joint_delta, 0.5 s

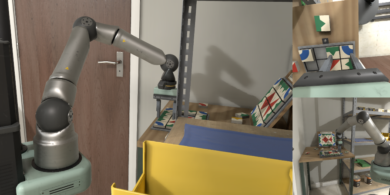R joints -51 43 -71 107 42 66 -73, 512 -7 49, -5 -4 -100, -61 79 0, 56. Torso joints 405. Base. Camera -231 -885 443, 56 78 -27, 82 -58 3

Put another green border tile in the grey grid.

R600440487602507426355500 B500500500
